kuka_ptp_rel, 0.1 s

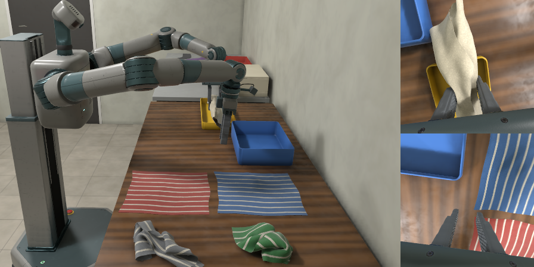R joints 111 32 -115 69 -66 89 33, 712 -287 128, -9 0 -100, -1 -100 0, 40. L joints 109 26 -110 79 -71 82 -42, 701 165 103, 0 0 -100, -100 1 0, 36. Torso joints 568. Base. Camera 593 -1603 676, 2 93 -37, 100 -1 2

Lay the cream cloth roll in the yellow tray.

L: PTP_REL {A1 -0.11, A2 1.27, A3 -0.03, A4 -0.22, A5 -0.32, A6 0.25, A7 -1.39}
L: GRIP(31.5)
